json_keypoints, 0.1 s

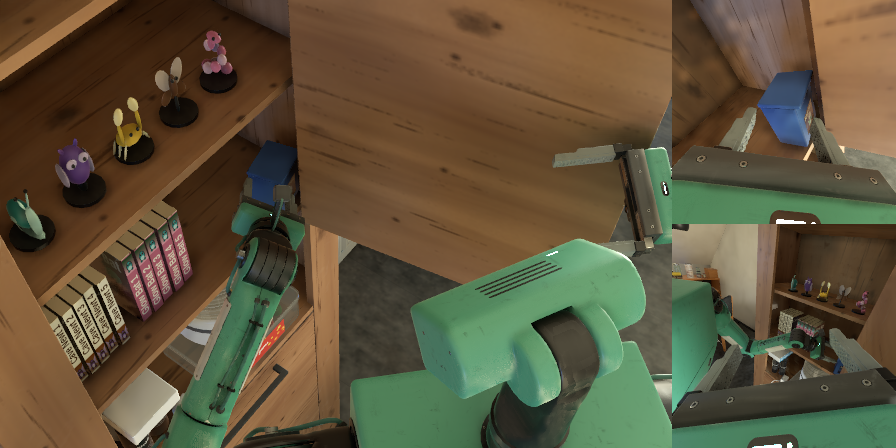R 336 -148 408, 10 99 -10, 95 -7 31, 110. L 660 216 116, 94 -8 -32, -22 -87 -45, 68. Camera -245 228 1178, 61 -9 -79, -15 -99 -1
{"right": {"points": [323.9, -266.7, 419.3, 274.5, -143.5, 387.4, 397.7, -152.2, 427.9]}, "left": {"points": [547.0, 225.1, 154.4, 650.6, 177.8, 96.5, 670.0, 254.2, 135.7]}}

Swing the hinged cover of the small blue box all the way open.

{"right": {"points": [323.6, -266.8, 419.4, 274.2, -143.6, 387.4, 397.4, -152.3, 428.1]}, "left": {"points": [570.1, 224.9, 152.0, 673.4, 176.6, 94.2, 693.8, 252.1, 134.5]}}
